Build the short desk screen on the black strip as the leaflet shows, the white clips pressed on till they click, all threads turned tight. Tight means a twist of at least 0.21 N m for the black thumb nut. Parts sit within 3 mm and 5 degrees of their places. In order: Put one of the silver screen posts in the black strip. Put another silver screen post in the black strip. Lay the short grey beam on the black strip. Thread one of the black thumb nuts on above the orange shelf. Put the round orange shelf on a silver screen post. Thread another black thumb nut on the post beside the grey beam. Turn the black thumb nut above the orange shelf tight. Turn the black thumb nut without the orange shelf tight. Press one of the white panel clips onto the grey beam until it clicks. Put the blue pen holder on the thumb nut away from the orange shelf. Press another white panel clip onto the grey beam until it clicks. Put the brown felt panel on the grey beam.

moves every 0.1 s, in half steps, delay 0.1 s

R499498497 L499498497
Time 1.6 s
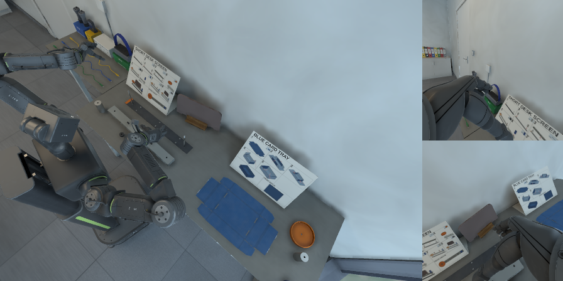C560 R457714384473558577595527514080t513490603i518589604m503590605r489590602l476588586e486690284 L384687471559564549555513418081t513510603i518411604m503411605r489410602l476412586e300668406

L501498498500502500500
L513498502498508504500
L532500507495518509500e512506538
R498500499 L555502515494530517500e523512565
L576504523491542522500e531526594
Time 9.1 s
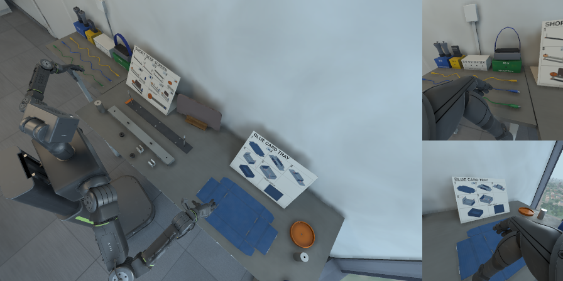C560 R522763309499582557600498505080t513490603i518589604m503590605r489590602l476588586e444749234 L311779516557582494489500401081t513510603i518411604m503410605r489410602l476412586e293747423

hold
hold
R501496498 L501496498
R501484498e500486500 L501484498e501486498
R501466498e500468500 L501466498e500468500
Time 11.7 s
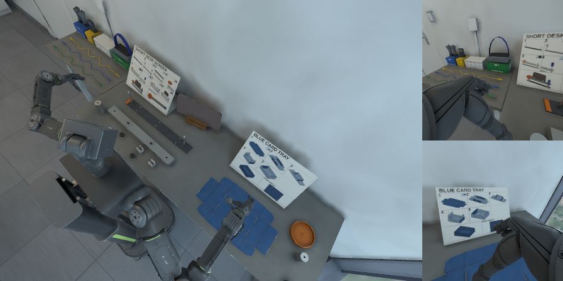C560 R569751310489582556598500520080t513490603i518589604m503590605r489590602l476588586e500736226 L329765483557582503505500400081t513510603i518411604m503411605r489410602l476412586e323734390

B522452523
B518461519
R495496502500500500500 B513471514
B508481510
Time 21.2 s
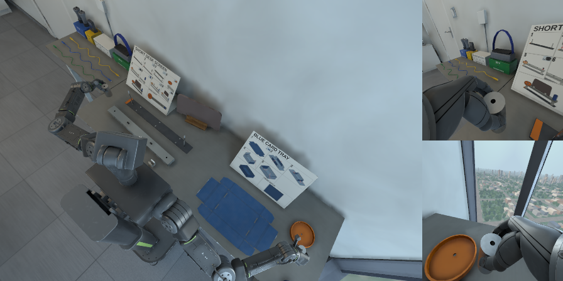C560 R646780257540582541573499431035t513512605i517559605m503561605r490555602l477556591e540744236 L362774491552582522538500407036t513486604i518439605m503437605r489443602l476441592e348733385

R404478592500456500500 L602414493
R404478592500454500500e450504466 L602412493
R404478592500454500500e456498467 L602412493500502500500
R404478592500454500500e464494470 L600424493500504500500
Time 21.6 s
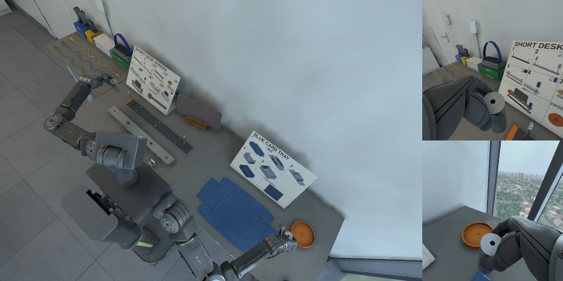C560 R630776273529582549587499451035t513512605i517559605m503561605r490555602l477556591e530747230 L379760490552583521537500407036t513487604i517439605m503437605r489444602l476441592e346728385

R403478594502454501500e470494476 L598446492
R403478594502454501500e476492481 L580478493
R403478594502454501500e482488482 L551512497
R403476594500454500500e489486486 L523526498
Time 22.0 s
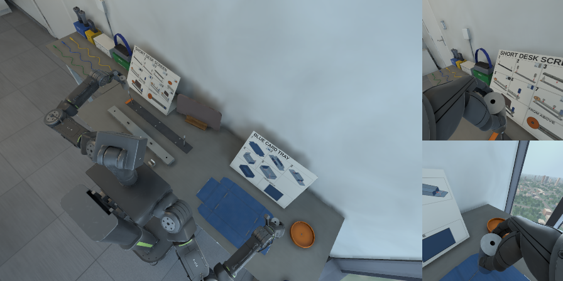C560 R614772289515582555597498475035t513512605i517559605m503561605r490555602l477556591e525746225 L395752489552583520535500406036t513487604i517439605m503437605r489444602l476441592e347724389

R403476594500454500500e498486490 L506522496
R403476594500454500500e505484494
R406478593502454501500e513484496
R406478593502454501500e522482500
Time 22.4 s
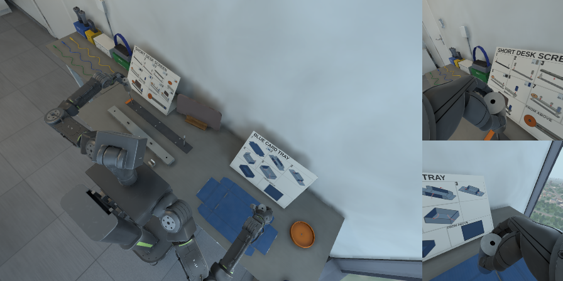C560 R597768305501583556600498501035t513512605i517559605m503561605r490555602l477556591e524744223 L397755489553583520535500406036t513487604i517439605m503437605r489444602l476441592e348723390

R405478595502454501500e531480505
R405476595500454500500e541476512
R405476595500454500500e550472516 L498498499
R405476595500454500500e560468524
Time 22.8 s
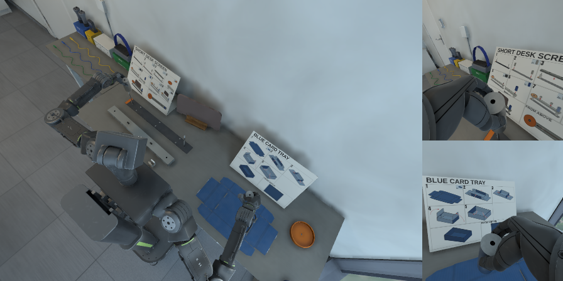C560 R581765321487583554596498526035t513512605i517559605m503561605r490555602l477556591e529741224 L397755489553583520535500406036t513487604i517439605m503437605r489444602l476441592e348724390

R405476595502454501500e571460532
R405476595502456501500e582448542
R404476597502456501500
R409476591500458500500
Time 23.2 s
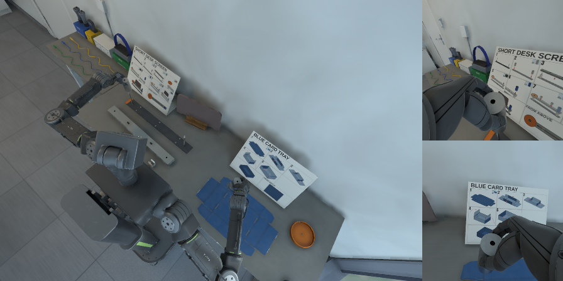C560 R564761338473583549586498550035t513512605i517559605m503561605r490555602l477556591e540734229 L396756489553583520535500406036t513487604i517439605m503437605r489444602l476441592e348724390

R424480576500464500500t500520496i500491498r500497499e577434564
R435482561500468500500e545502561
R436482564500468500500e524572573
R424480576500464500500e517606598
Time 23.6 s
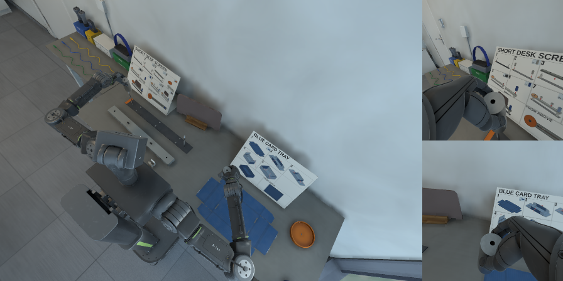C560 R551759351464583542574498567035t513512605i518559605m503561605r489555602l477556591e553725239 L396756489553583520535500406036t513487604i517439605m503437605r489444602l476441592e348724390

R412478590500458500500e521600623 Lt500483497i500511498
R404476597501456498500e519584640
R403474599501454498500e513568646
R401474598501454498500e506552651
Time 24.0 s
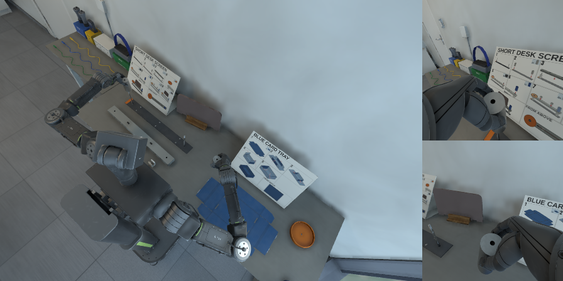C560 R536755365456584532557498582035t513512605i518559605m503561605r489555602l477556591e556741257 L396756489553583520535500406036t512486604i518439606m503437605r489444602l476441592e348724390

R402474596502454501500e499536652
R402474596500456500500e499516648
R405476595500456500500e502488642
R405476595500456500500e496476640
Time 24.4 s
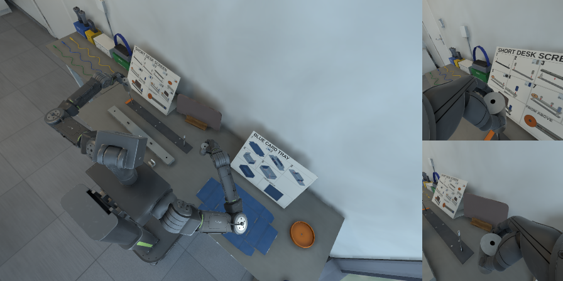C560 R521752380449584521536498593035t513512605i518559605m503561605r489555602l477556591e557748283 L396756489553583520535500406036t512486604i518439606m503437605r489444602l476441592e348724390

R405476595500458500500e483476639
R405474595502458501500e473470637
R408484592502460501500e468464625
R415506584502462501500e461472608
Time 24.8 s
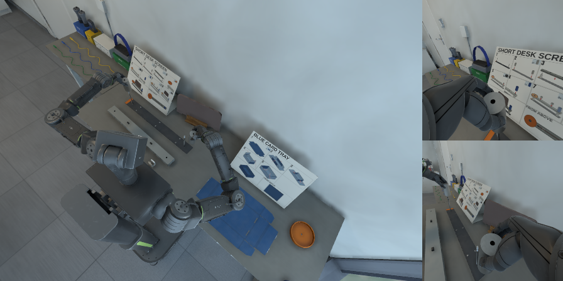C560 R503748398446584505508499600035t513512605i518559605m503561605r489555602l477556591e555744307 L396756489553583520535500406036t512486604i518439606m503437605r489444602l476441592e348724390

R432528568502470501500
R459544542502482501500
R482542518502492501500
R496530503
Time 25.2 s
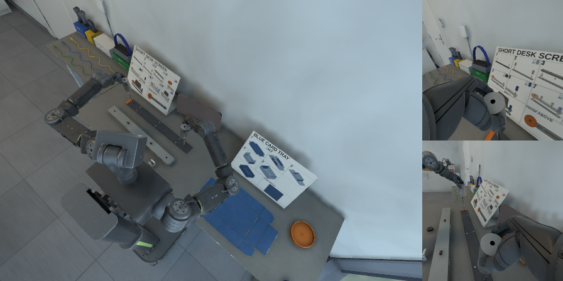C560 R492752408446584495490499600035t513512605i518559605m503561605r489555602l477556591e549741322 L396756489553583520535500406036t512486604i518439606m503437605r489444602l476441592e348724390

hold
hold
hold
R501498498
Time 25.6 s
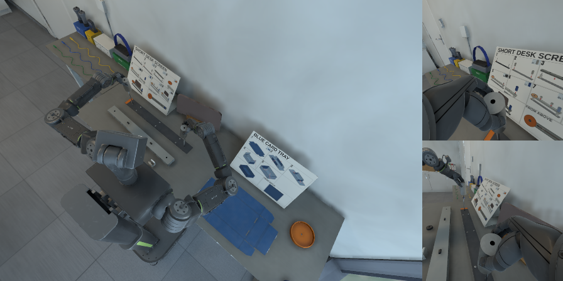C560 R492755409446584496490499599035t513512605i518559605m503561605r489555602l477556591e548743322 L396756489553583520535500406036t512486604i518439606m503437605r489444602l476441592e348724390

hold
hold
L501494494
R502496496 L501494494
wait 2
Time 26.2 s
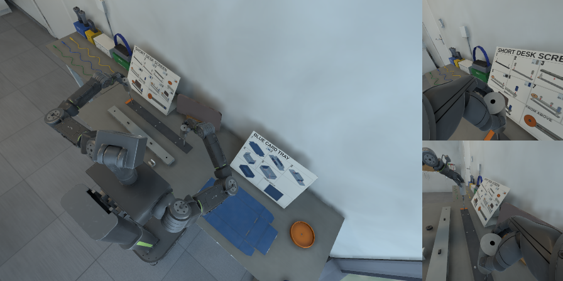C560 R492755409446584496490499600035t513512605i518559605m503561605r489555602l477556591e548743322 L396755489553583520535500406036t512486604i518439606m503437605r489444602l476441592e347724389

R502498496
hold
Rt499520496m501491497r501498500
hold
R501502498499500497500 L502500496498500504500
R501506498499500493500 L502504496496500507500
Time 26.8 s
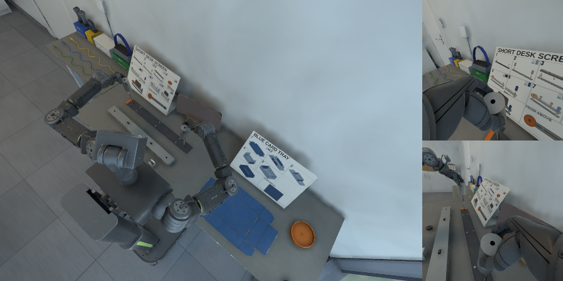C560 R492755409446584496490499600035t513512605i518559605m504561605r490555602l477556591e548743322 L396755488553583520535500406036t512486604i518439606m503437605r489444602l476441592e347724389

R500508500498500490500 L503506495495500509500
R500508500499500488500 L500508496498500508500t502483497r501502499
R500506500 L500504496499500506500
R501502498
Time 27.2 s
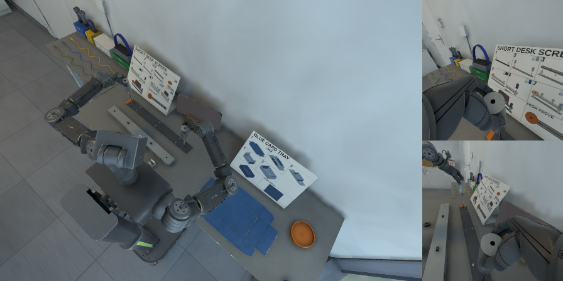C560 R492757409450586495490500600035t512512605i518559605m504561605r490555602l477556591e547742323 L397757488549585518535500406036t512486604i518439606m503437605r489444602l476441592e348723390

hold
hold
R500500496499500497500 L500502496
R499502497500500496500t501520496r500497499 L500508496501500498500
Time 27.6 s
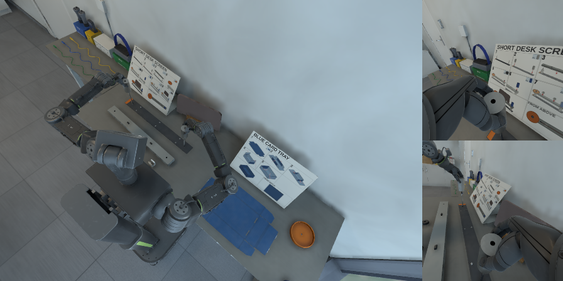C560 R492757409451587495490500600035t512512605i518559605m504561605r490555602l477556591e547742323 L397757488548586518535500406036t513487604i518439606m503437605r490444602l476441592e348722391

R499506497 L500514496
R499508497499500497500 L499514497
R500512496
R500510496 L499502497
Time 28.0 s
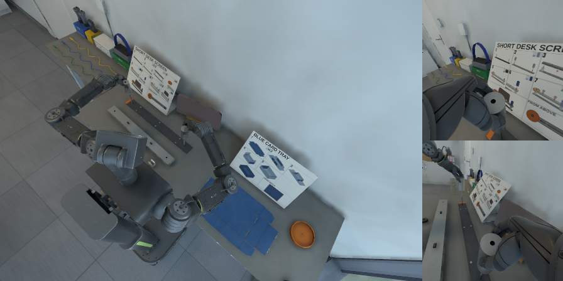C560 R492759409453588495490501600035t513512605i518559605m504561605r490555602l477556591e547742323 L396760488549585518535500406036t513487604i518439606m503437605r490444602l476441592e348723390

R502508496 L500498496
hold
hold
R499498497
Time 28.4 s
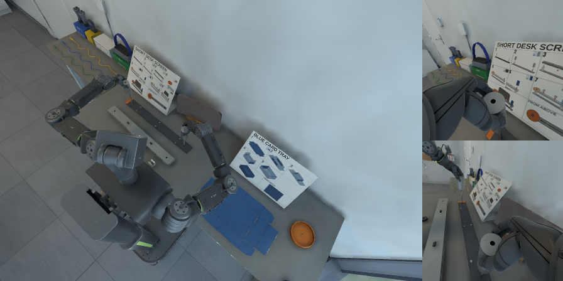C560 R492760409453588494490501600035t513512605i518559605m504561605r490555602l477556591e547743323 L396760488549585518535500406036t513487604i518439606m503437605r490444602l476441592e348723390

hold
hold
hold
R502518496 L500516496
R502538496 L500538496
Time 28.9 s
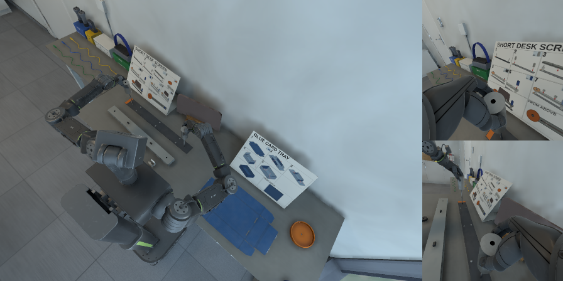C560 R492760409453588494490501600035t513512605i518559605m504561605r490555602l477556591e547743323 L396760488549585518535500406036t513487604i518439606m503437605r490444602l476441592e348723390

R502560496 L500560496e504496509
R499570497 L501568498e505490512
R499580497i499492499 L499578497e508490515
R498584499 L500582500t498483497e511490519
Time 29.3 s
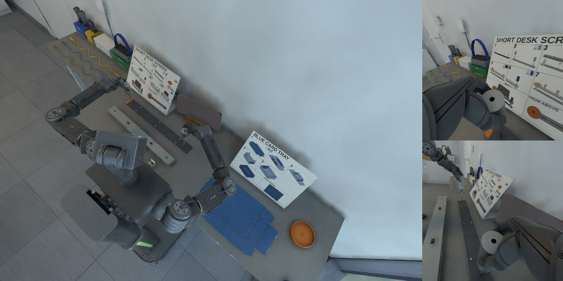C560 R493768409453588495490501600035t514512605i518559605m504561605r490555602l477556591e546746321 L396768488549585518535500406035t514486604i518440606m503437605r490443602l476441592e348723391

R500578496 L500576496e512492520
R501576494 L499572493e515492523
R500572496 L498570495
R502568496 L497566496
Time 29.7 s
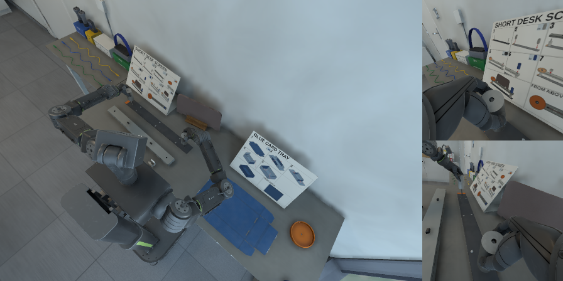C560 R492782409453588494490501599035t514512605i518559606m504561605r490555602l477556591e543752319 L397782488549585518535500406035t513486604i518440606m503437605r490442602l476441592e350722394

R502554496 L499552497
R500540496 L500538496
R500522496 L500520496
Rt498520496i499492498m500491497 L500508496
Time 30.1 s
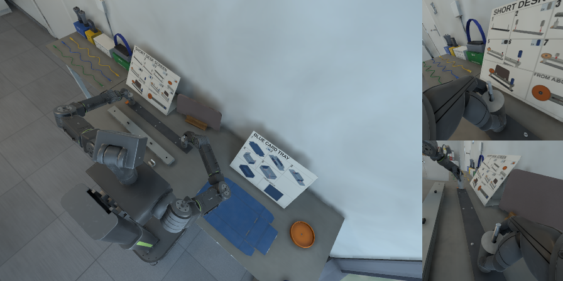C560 R492792409453588494490501600035t514512605i518559606m504561605r490555602l477556591e541755317 L396792488549585518535500406035t513486604i518440606m503437605r490443602l476441592e352725396

hold
hold
hold
R501504498 L500502496
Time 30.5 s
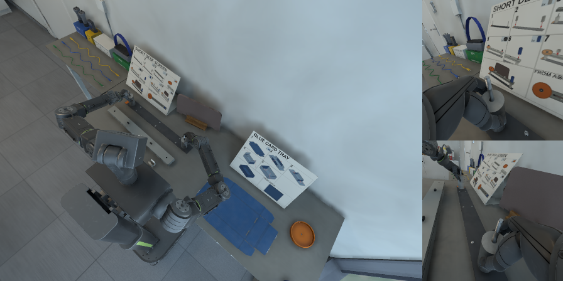C560 R492794409453588494490501600035t513513605i517559606m504561605r490556602l477556591e540756317 L396794488549585518535500406035t513486604i518440606m503437605r490443602l476441592e353726396

R501510498 L500508496
R501510498
hold
hold
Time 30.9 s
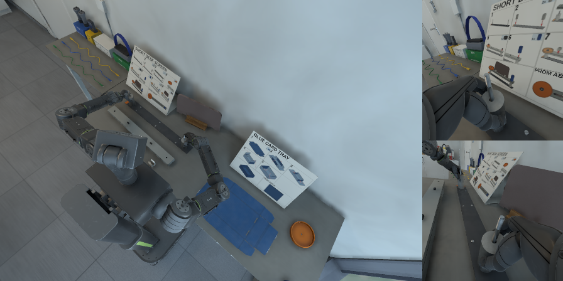C560 R492795409453588494490501600035t513512605i517559606m504561605r490555602l477556591e540756317 L396795488549585518535500406035t513486604i518440606m503437605r490443602l476441592e353728396

Rt499515498i500494499m500493498 L500500496t499487498i499508498m501503499r500502499
Rt499505500i500498500m500498500r500499500 Lt500496500i500503500m500501500r500501500
Rt500499500i500501500m500501500r500501500l500501500 Lt500501500i500499500m500499500r500499500
Rt500499500i500501500m500501500r500502500l500502500 Lt500501500i500499500m500499500r500498500l500498500
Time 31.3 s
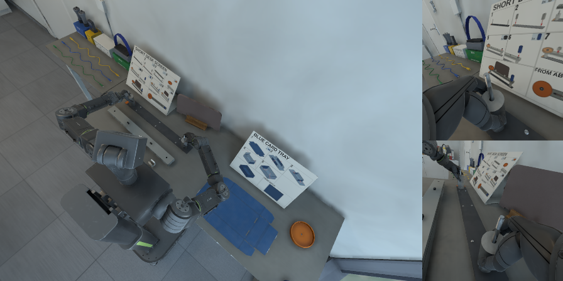C560 R492795409453588494490501600036t513511605i518559606m504561605r490555602l477556591e540756317 L396795488549585518535500406036t514487605i518439606m504437605r490442602l476441592e353728396

Rt500499500i500502500m500502500r500503500l500503500 Lt499502500i500498500m500498500r500498500l500497500
R499500497t500498500i500502500m500502500r500503500l500503500 L497494496t500502500i500498500m500497500r500497500l500496500
Rt499495500i500507500m500505500r500507500l500507500 L488478494t500505500i500493500m500494500r500493500l500493500
R502496496t499491499i500513499m500511500r500514500l500516500 L477458488t499509499i500488499m500490500r500485500l501487500
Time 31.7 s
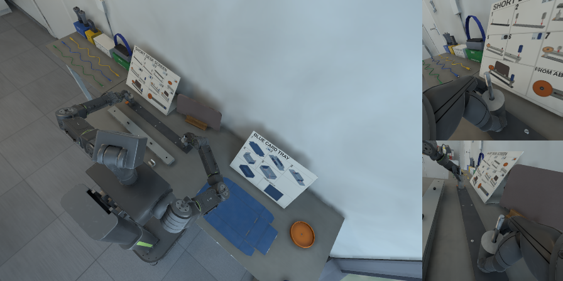C560 R492796409453588494490501600041t514509605i518562606m504564605r489559602l476559592e540756317 L396795488549585518535500406042t514489605i518436606m503434605r490439602l476437592e353728396

R510480498t499488499i500517499m500515500r500517500l499520498 L470440485t499513499i500484499m500486500r500482500l501485499e474452485
R521460499t500486499i500518499m500517500r500521500l500519496 L465426480500502500500t499516499i500483499m500483500r500482500l501486496e467474463
R531438500t500488499i500514499m500515500r500518500l500513495 L463414475500506500500t500513499m500486500r500485500l500488495e462502443
R538424501t500493499i500508499l501508496 L464406470501514498500i500492499m500493500l500493497e466522435
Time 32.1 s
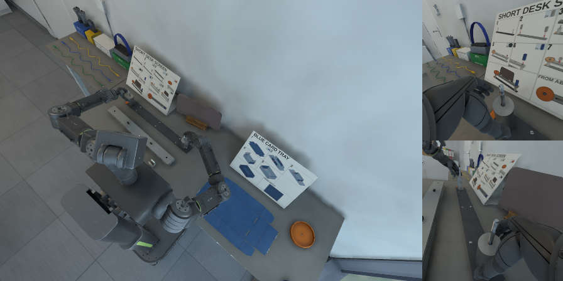C560 R494792409453588494490501600075t513494604i518583605m504582606r489581603l476582589e541755317 L391786486549585518535500406076t512505604i518416605m503416605r489418602l477421590e349722393

R536410500500502500500t500498500 L472416463501528498500l499494497e474536440
R527398496502504501500 L483436458501540498500i500499500e486546448
R513386488501508503500 L492462453500548496500
R498376481501512503500 L495482453500550496500
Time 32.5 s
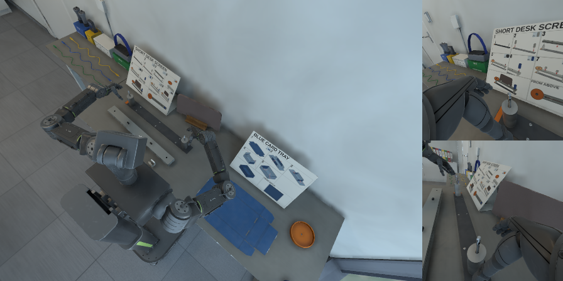C560 R500777410453588496492501600080t513490603i518588604m504588606r489589603l477587586e546750318 L387773480551585510520500402081t513510603i518411604m503412605r489411602l477413586e344726382

R481380468501520503500 L495492453500550496500
R467392454501528503500 L495496453500550496500
R454426441502536505500 L495496453500550496500
R449458433503542508500e513498480 L498498452499550497500
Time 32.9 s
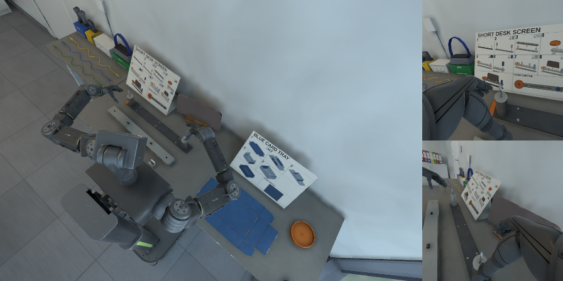C560 R496757405452588502504500600080t513490603i518588604m504588605r489589603l477587586e550744317 L386772472554584494491499400081t513510603i518412605m503412605r489411602l477413586e344732378

R443484431503546508500e514496480 L498498452499550497500
R442496428503546508500e514486489 L498500452499550497500
R442506428503548508500e506488501 L497512453499550497500e505502512
R442516428503546508500e499492511 L497528453499548497500e506498514
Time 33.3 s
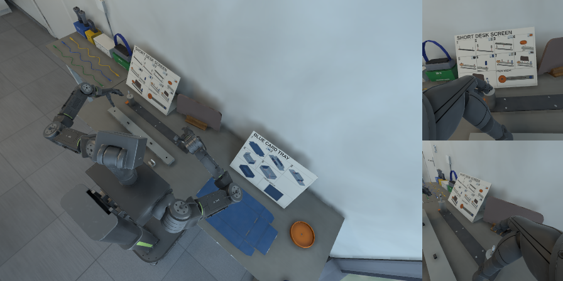C560 R488754395451586515527499596080t513490603i518588604m504588605r489589603l477587586e552743314 L385772465552583481466499406081t513510603i518412605m503412605r489411602l477413586e345734378

R442540433503546508500e502468528 L498558456499546497500e512506520
R443566435503542508500e509412561 L498580461499540497500e519516521
R457596447501536507500e504402572 L498584470499530497500
R473616457500528504500e487420574 L499570479500520500500
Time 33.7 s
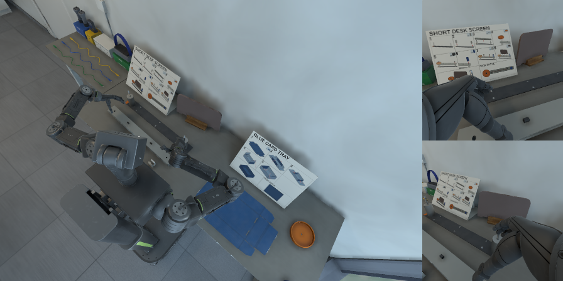C560 R477762383454583531554499584080t513490603i518588604m504588605r489589603l477587586e553738318 L385782456546582465440500420081t513510603i518412605m503412605r489411602l477413586e347736380

R484626469500520504500e476480548 L499542488
R489622477499512502500e470526523
R493602483499508502500e476548503 L500504496500502500500
R495576488e481544497
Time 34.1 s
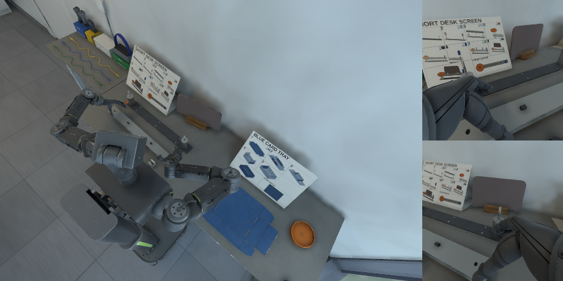C560 R474780379456582537563500577080t513490603i518588604m504588605r489589603l477587586e550731327 L384790455544582463435500424081t513510603i518412605m503412605r489411602l477413586e349738382

R497546492
hold
hold
hold
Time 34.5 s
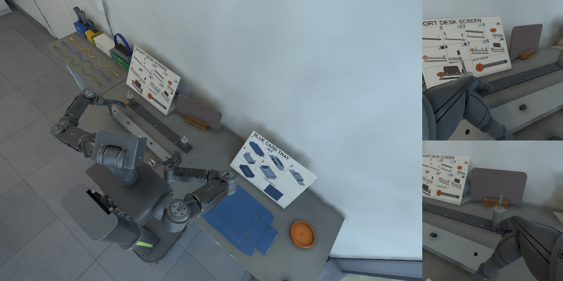C560 R473790378456582537565500576080t513490603i518588604m504588605r489589603l477587586e548737326 L384790455544582462435500424081t513510603i518412605m503412605r489411602l477413586e349738383

hold
R494510504t500506501i500492501m500496500r500496500l500497502 L507510490t500490501i500505501m500505500r500505500l500503502
R486524511 L514524485
R478538516i500493501m500496500 L520538479t500492501i500505500m500505500r500505500l500503502
R474544520i500495500m500496500r500497499l500497502 L523544476t500494500i500504500m500505500r500505500l500503502
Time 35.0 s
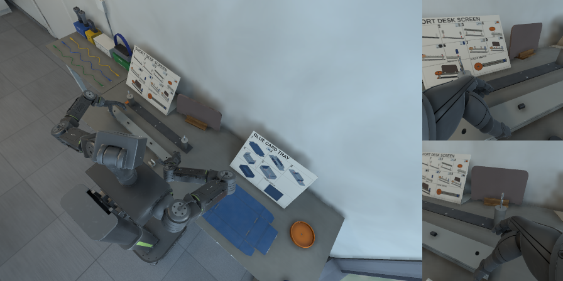C560 R472792379456582537565500576075t513495604i518581605m504585605r489585603l477585587e547738326 L386792453543582462435499424072t513501604i518417606m503416605r489416602l477416588e349739382

R474546520i500495500m500495500r500497499l500496502e466552496 L524546474t500494500i500504500m500505500r500505500l500504502
R475546519t500499500i500496500m500495500r500496500e464560486 L526544475502500501500t500494500i500504500m500505500r500505500l500504502
R478540516t500495500i500495500m500495500r500495500l500497501e469562477 L522540478t500493500i500504500m500505500r500505500
R483534512t500495499m500495500r500494500l500496502e472554477 L519532480t500494500i500504500m500505500r500505500l500504502
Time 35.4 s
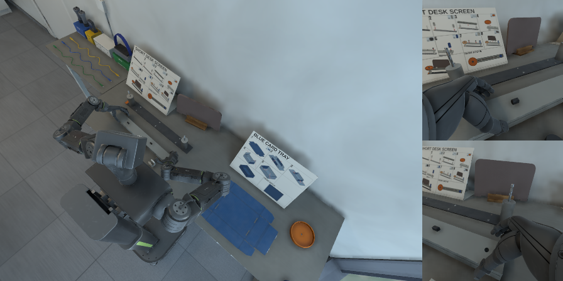C560 R468800383456582537565500576068t513496605i518575605m504579605r490581602l477581589e542746327 L390800450543582462435499424060t513495604i518422606m503422605r490422602l476420590e350743379

R487522507i500496500m500495500r500495500e480542478 L513520487t500495500i500504500m500505500r500505500l500504502
Ri500499500m500495500r500495500l500494502e488528480 Lt499500500i500504500m500505500r500505500l500501500
Ri500501500m500495500r500495500 Li500504500m500505500r500505500l501500500
Ri500501500m500495500r500495500l500502499 L500502496t500499500i500504500m500505500r500505500l500499500
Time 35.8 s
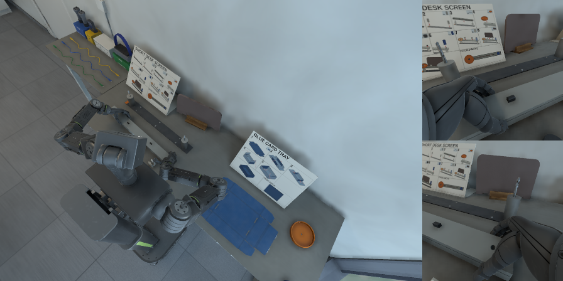C560 R466804385456582537565500576068t513492604i518572605m504573605r490574602l476576591e538753323 L392803448543582463435500424055t513495604i518427606m504428605r490428602l477422591e351746378

Rm500495500r500495500 Lt500499500i500504500m500502500r500505500
Rm500495500r500495500 Li500505500m500499500r500499500
Rt500504501i500499500m500499500r500496500l501496501 Li499500500m500501500r499500500l499501500
Rt500511502i500496500m500499499 Lt500489500i500503499m500503499r500501500
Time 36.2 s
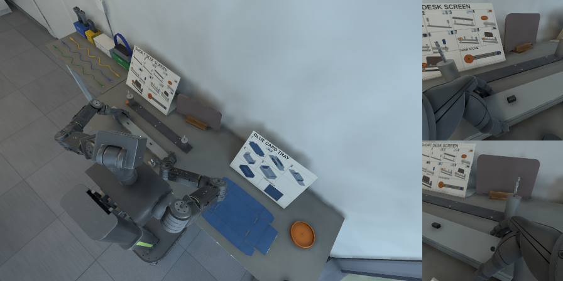C560 R466804385456582537565500576066t513492604i518573605m504568606r490568602l476579590e538754322 L392804448543582463435500424054t513497604i518431606m504430605r490430602l477422591e351746378

Rt500520503i500491500m500497499r500498500l500495501 Lt501480499i500507499m500505499
Rt501523501i500489499m500495499r500498500l500497501 Lt501474497i500510499m500506499r500503500l500501500
Rt501518500i500491499m500494499r500497500
Rt501517499i500491499m500493499 Li500510499m500506499
Rm500492499r500496499 L500500500r500503500
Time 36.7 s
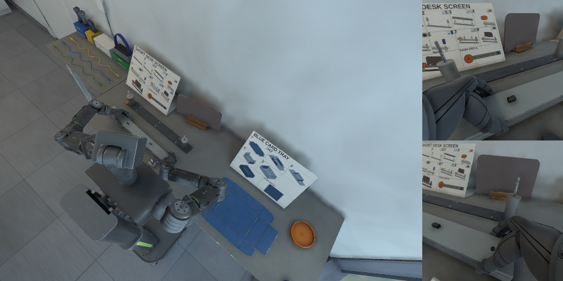C560 R466804384456582537565500576052t513503606i518567605m504568605r490568602l477573592e538754322 L392804448543582462435500424051t513495604i518432605m504431605r489431602l478424591e351746378

Rt501517499i500491499l500501500
Ll499500500
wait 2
R501480498 L501480498
R501458498 L503460499
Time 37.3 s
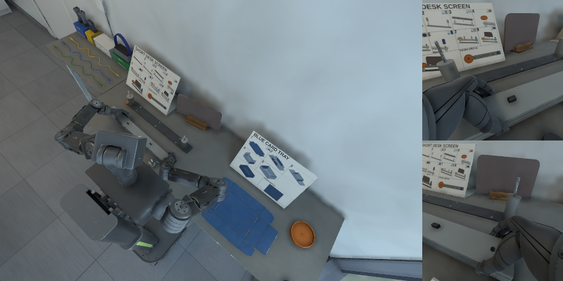C560 R466804385456582537565500576051t513503605i518566605m504567605r490567602l477573592e538754322 L392804448543582462434500425051t513496604i518432605m504432605r489432602l478424591e351746378

R503434499 L504436502
R506420501e516468517 L505418503
R514408507e521454524 L512404508e478458504
R524398519e530424538 L520394519e482456513
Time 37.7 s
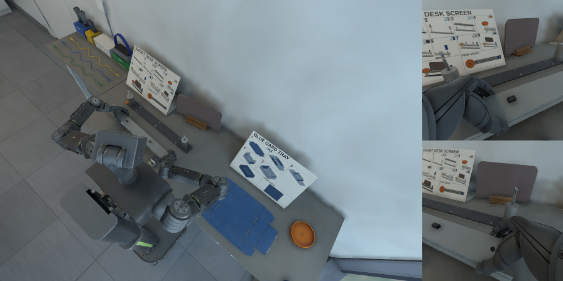C560 R466796385456582537565500576051t513503605i518567605m504567605r489567602l477573592e540752323 L392796448543582462434499424051t513495604i518432605m503432605r489431603l477424591e349742377

R533390528e535410538 L530388529501498498500e490454524
R539388533t500519499i499490498m500492498e536402532 L536386534e495456531
R544388538e537386528 L542386537e502456539
R550394543e535366524 L546392541e509456549
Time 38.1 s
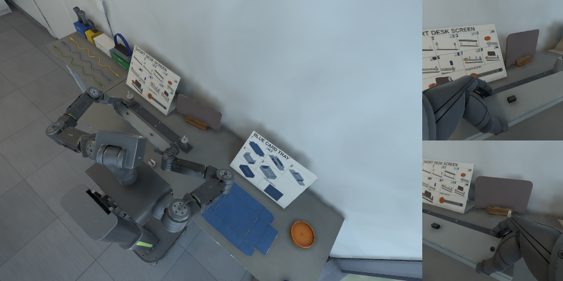C560 R471778390456582537565500576051t513503605i518566605m504566605r489567602l477573592e545738329 L396778453543582462435500424051t513495604i518432605m503432605r489431603l477424591e346735380

R560412553500498500500e536378509 L557408551500496500500e517446563
R570434565e531408491 L567432563e525436574
R576468570e525450481 L574466567501496498500e534422583
R577496568e517490480 L573494564501498498500e546388591
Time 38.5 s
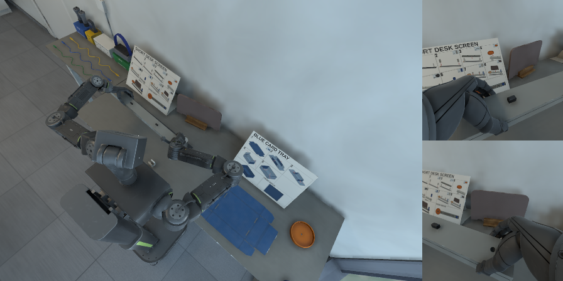C560 R480763398456582536564500577050t513503605i517566605m504566605r489566602l477573592e551719331 L405763461543582462435499424051t513495604i518432605m503432605r489431603l477424591e348726390

R563514557502498501500 L556512553501496498500
R546518541 L536516540
R525514522 L517512524
hold
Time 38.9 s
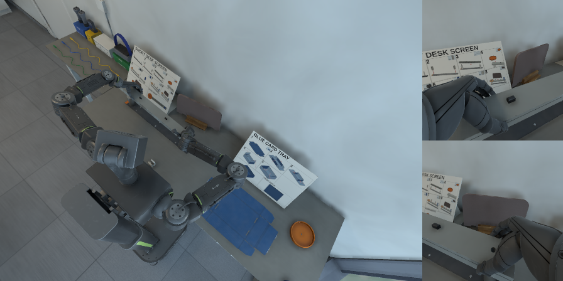C560 R491764409455582536563501578051t512502605i517566605m503566605r489566602l477573592e554718327 L416764471544581462435500424051t512495604i518432605m503431605r489431603l477424591e357706404

hold
L497496496502498501500
hold
hold
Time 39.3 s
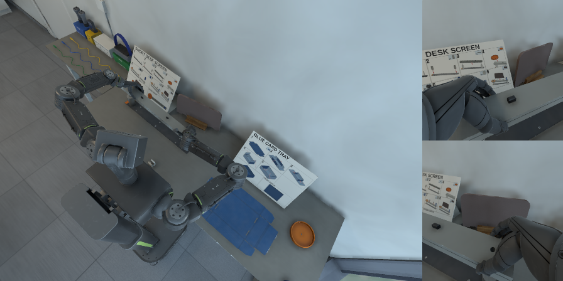C560 R492765411455582536563500578051t513502605i517566605m504566605r489566602l477573592e554718327 L417765473544582463436500423051t512495604i518432605m503431605r489431603l477424591e360702407

hold
R501506494 L496502494i499510499r500503499l500499500
R501514494 L496506491502496501500
R501520494 L496512491
